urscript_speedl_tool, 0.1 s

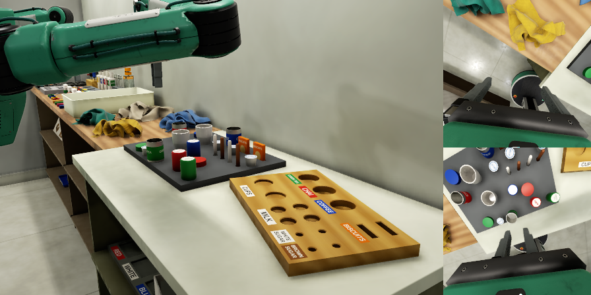R -183 125 1099, -1 100 0, 33 0 -94, 27. L -565 137 1442, 0 100 0, 79 0 -62, 110. Base. Camera 378, -1 28 96, 100 2 0

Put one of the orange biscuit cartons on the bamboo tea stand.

speedl(in_tool([0.141, 0.021, 0.011, 0.01, 0.05, 0.72]), a=5) # right
rq_move(199) # right
speedl(in_tool([0.000, 0.000, 0.000, 0.00, 0.00, 0.00]), a=5) # left
rq_move(0) # left
set_base([0.000, 0.000, 0.00])
